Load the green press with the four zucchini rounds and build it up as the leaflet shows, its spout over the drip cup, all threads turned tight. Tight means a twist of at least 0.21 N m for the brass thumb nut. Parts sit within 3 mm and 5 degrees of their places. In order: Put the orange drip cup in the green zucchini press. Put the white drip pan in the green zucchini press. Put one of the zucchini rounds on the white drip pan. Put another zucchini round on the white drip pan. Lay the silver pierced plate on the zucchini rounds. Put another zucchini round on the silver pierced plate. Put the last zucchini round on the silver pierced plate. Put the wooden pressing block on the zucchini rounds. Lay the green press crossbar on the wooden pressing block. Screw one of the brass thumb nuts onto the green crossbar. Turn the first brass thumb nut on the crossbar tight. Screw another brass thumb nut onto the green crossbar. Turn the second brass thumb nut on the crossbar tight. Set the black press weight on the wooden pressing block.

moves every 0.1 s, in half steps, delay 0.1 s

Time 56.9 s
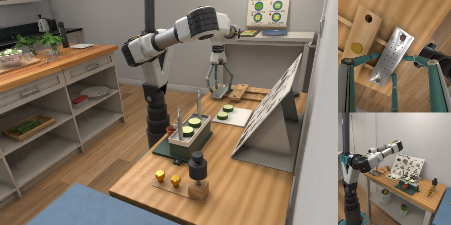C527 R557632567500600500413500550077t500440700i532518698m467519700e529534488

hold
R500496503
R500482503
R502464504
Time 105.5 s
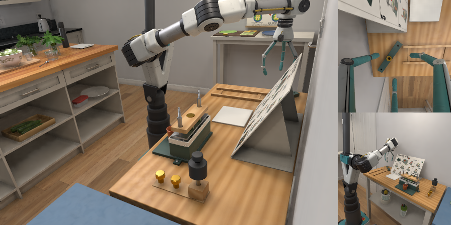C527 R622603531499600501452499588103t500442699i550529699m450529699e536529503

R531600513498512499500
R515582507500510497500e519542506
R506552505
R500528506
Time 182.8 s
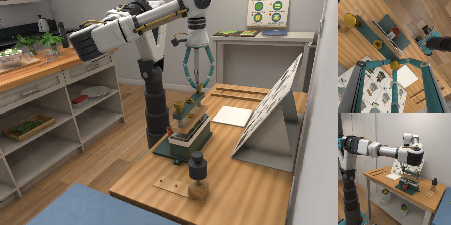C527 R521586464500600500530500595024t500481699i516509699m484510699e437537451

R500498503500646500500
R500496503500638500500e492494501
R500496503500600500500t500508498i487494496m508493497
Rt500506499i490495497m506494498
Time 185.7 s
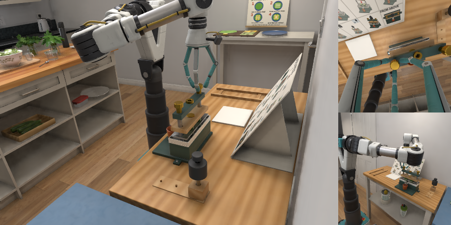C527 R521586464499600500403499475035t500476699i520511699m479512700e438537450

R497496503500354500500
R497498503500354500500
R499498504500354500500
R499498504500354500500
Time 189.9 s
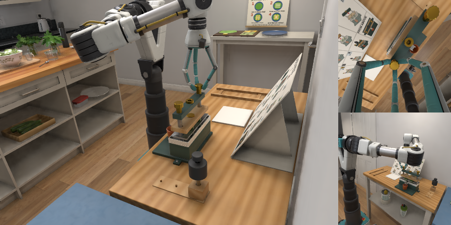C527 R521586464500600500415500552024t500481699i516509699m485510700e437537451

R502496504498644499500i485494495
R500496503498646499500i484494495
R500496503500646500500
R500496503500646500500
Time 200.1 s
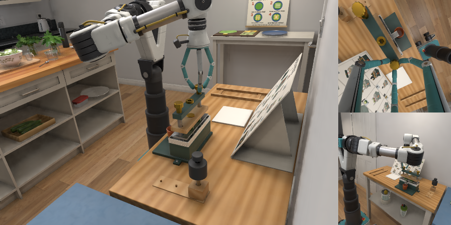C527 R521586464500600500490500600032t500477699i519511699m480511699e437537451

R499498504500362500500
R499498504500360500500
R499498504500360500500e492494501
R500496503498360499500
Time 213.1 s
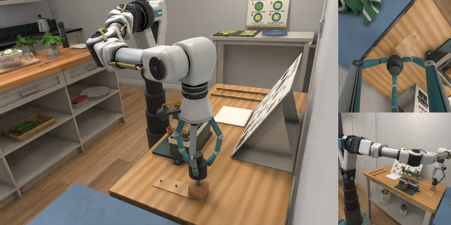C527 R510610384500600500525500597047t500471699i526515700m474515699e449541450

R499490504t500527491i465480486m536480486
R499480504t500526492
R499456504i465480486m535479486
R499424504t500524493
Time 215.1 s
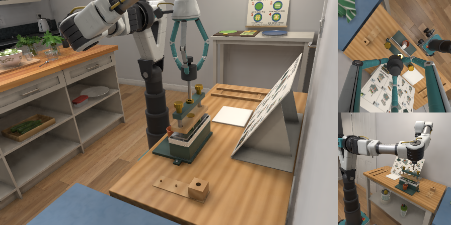C527 R511561442500600499525501597043t500474698i524514699m475515699e432527451

hold
R499498507
hold
hold
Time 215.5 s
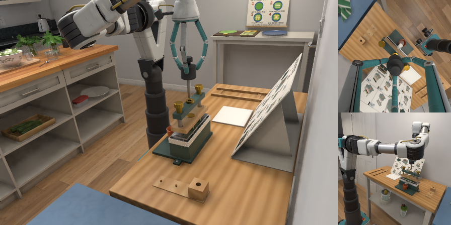C527 R511563447500600500525500597043t500473698i524514699m475515699e430526452

Ri464482486
hold
hold
R498498506
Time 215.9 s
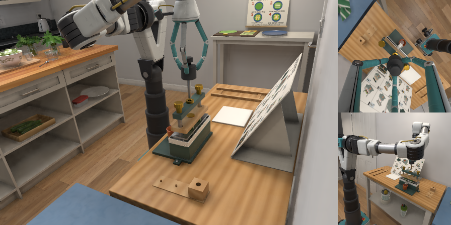C527 R511563446500600500525500597043t500474698i524515699m475515699e430526452

R498504506503500500500
R498510506
R499512504
R499514504
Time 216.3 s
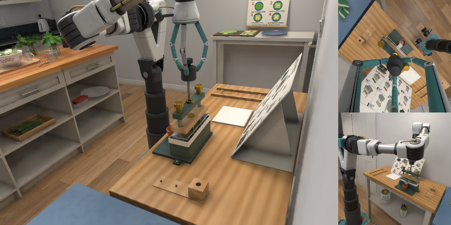C527 R511564447500600501525499597043t500474698i524515699m475515699e430527452

R499520504m537481485
R499530504
R499540504
R499546504
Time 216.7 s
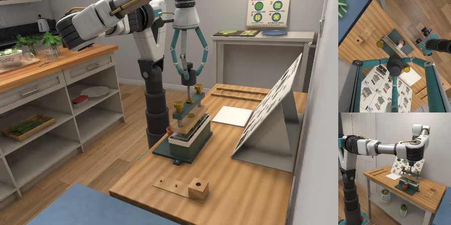C527 R511568447500600501525499597043t500474698i524515699m475515699e428528452

R499546504
R499538504
R499526504
hold
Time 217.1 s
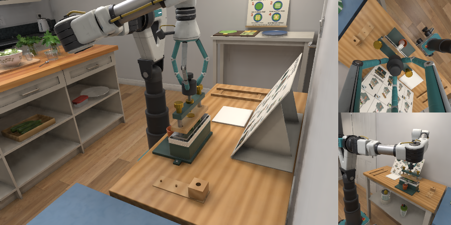C527 R511576447500600501525499597043t500474698i524515699m475515699e426529453

R499500504
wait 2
R499498504t500512497i481490494m519490494
Rt500500501i500500501m500500501
Rt500499500i501500500m499500500
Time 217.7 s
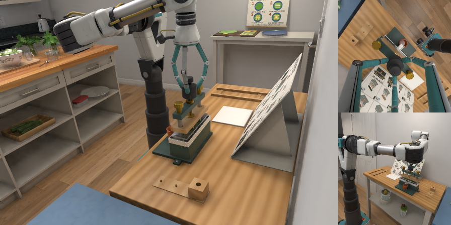C527 R511579447500600501525499597043t500473698i524515699m475515699e426530453

R500494503t500499500i501501500m499501500
R500488503t500498499i501501499m499501499
R500474503t500498500i502501500m498501500
R499452504t500491500i507504500m493504500
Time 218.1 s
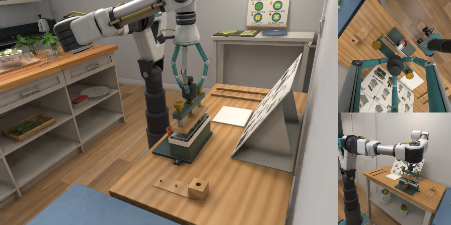C527 R511579447500600501525499597049t500471698i526516700m473516700e426530453

R499434507t500486501i512506500m489506500
R498426530t500486501i511506500m490506500
R497430558
R495450594i503501500m497501500
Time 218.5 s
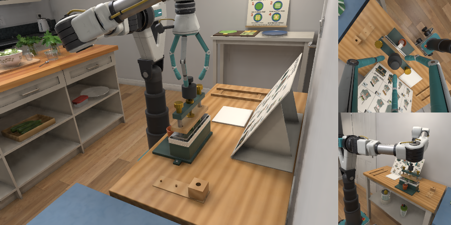C527 R511570448500600501525499597073t500457699i537522699m463522699e428528452

R494472617
R495490631e504492501
R494496632
R495498622
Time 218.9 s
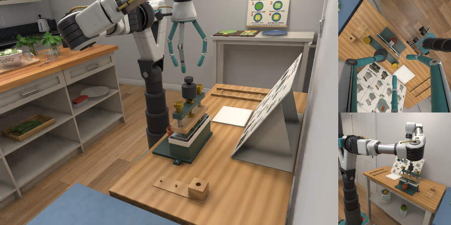C527 R510564464501600501525499597079t500454699i540523699m460523699e430527452

R495498604
R497498577
R497498553
R498498530
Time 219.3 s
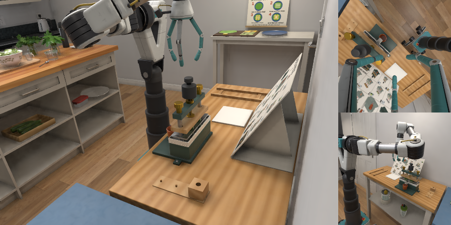C527 R510564481500600500525499597079t500454699i540523699m460523699e434526451

hold
hold
hold
hold
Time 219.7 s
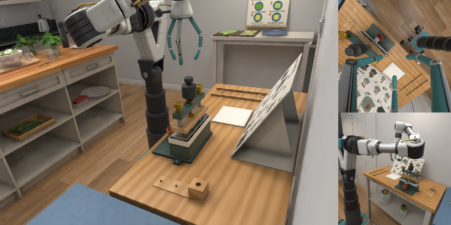C527 R510565485500600501525499597079t500454699i540523699m460523699e435525451

R499496504
hold
hold
hold
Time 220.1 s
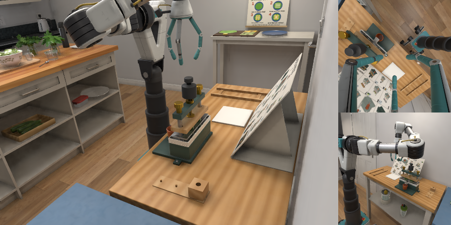C527 R510564485500600501525499597079t500454699i540523699m460523699e435525451

hold
hold
hold
hold
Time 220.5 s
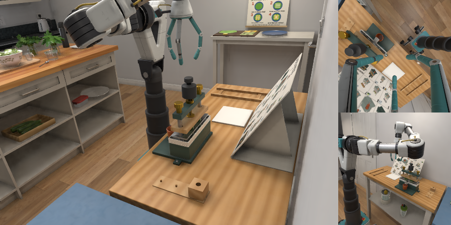C527 R510564485500600501525499597079t500454699i540523699m460523699e435525451

done
